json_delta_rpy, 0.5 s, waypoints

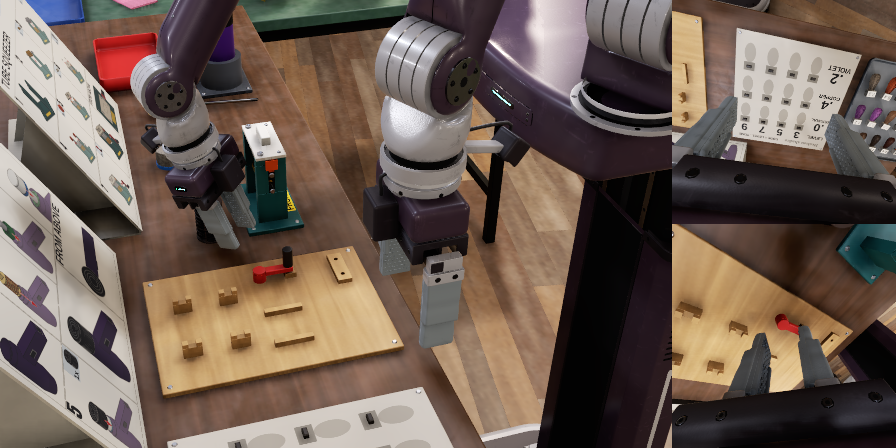R 454 -52 83, -31 4 -95, -69 -70 19, 32. L 356 332 250, 0 0 -100, 0 100 0, 94. Base. Camera 602 916 767, -23 -79 -57, -96 29 0

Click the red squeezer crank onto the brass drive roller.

{"right": {"position": {"x": -12.8, "y": 12.1, "z": -34.8}, "rotation": {"roll": 12.9, "pitch": -2.6, "yaw": 42.4}}, "left": {"position": {"x": 0.1, "y": 0.0, "z": 0.0}, "rotation": {"roll": 0.0, "pitch": 0.1, "yaw": 0.0}}, "base": {"forward": -0.1, "left": 0.0, "turn_left": 0.0}}
